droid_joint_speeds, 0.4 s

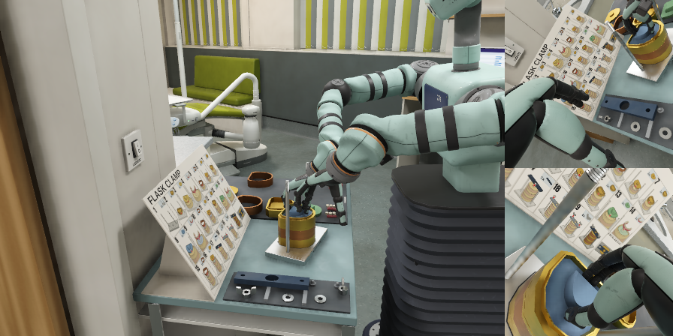R joints 96 6 -95 77 90 -102 151, 481 96 877, -1 -1 -100, 93 -37 0, 41, tips 13 14 105, 18 67 106, 4 67 105. L joints 34 107 -37 109 136 -50 -19, 438 400 1019, 0 0 -100, -77 64 0, 81, tips 13 10 103, 18 -89 104, 3 -90 105. Torso joints 257. Base. Camera 500 1138 1396, 10 -93 -35, -100 -9 -4

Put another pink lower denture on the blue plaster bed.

[0.02, 0.04, 0.02, 0.05, 0.01, 0.01, -0.02, 0.38, 0.000, -0.014, 0.000, 0.000, 0.008, 0.000, 0.000, 0.010, 0.000, 0.00, 0.00, 0.00, 0.00, 0.00, 0.00, 0.00, 0.00, 0.000, 0.000, 0.000, 0.000, 0.000, 0.000, 0.000, 0.000, 0.000, 0.000, 0.000, 0.000, 0.000]
